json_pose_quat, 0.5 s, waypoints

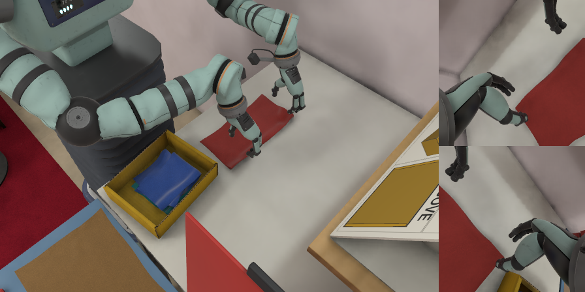R 470 92 88, -24 -1 -97, 97 1 -24, 50, tips 12 8 104, 18 71 105, 4 70 105. L 467 268 88, -24 2 -97, -97 9 24, 50, tips 12 -8 104, 18 -70 105, 3 -70 105. Base. Camera 773 -317 780, -40 43 -81, 74 67 -1
{"right": {"position": [0.470, 0.092, 0.088], "rotation": [0.084, -0.699, -0.705, 0.088], "gripper": 0.050, "thumb": [0.012, 0.008, 0.104], "index": [0.018, 0.071, 0.105], "middle": [0.004, 0.070, 0.105]}, "left": {"position": [0.467, 0.268, 0.088], "rotation": [0.083, 0.667, -0.735, -0.088], "gripper": 0.050, "thumb": [0.012, -0.008, 0.104], "index": [0.018, -0.070, 0.105], "middle": [0.003, -0.070, 0.105]}, "base": [0.000, 0.000, 0.000]}

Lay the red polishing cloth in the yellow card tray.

{"right": {"position": [0.423, 0.115, 0.083], "rotation": [0.052, -0.476, -0.876, 0.057]}, "left": {"position": [0.462, 0.253, 0.080], "rotation": [0.047, 0.431, -0.899, -0.059], "thumb": [0.013, -0.008, 0.104]}}
